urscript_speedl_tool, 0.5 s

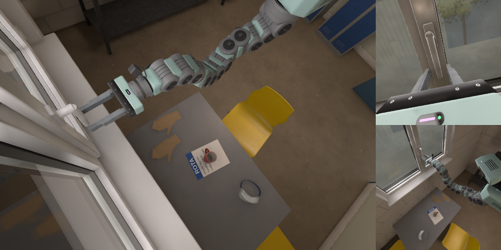R -174 547 182, -80 9 -59, -59 0 80, 48. Base. Camera 2171, 18 93 31, 98 -19 0

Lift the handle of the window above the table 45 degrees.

speedl(in_tool([0.000, 0.001, 0.038, 0.00, 0.00, 0.00]), a=5)
rq_move(144)
set_base([0.000, 0.000, 0.000])
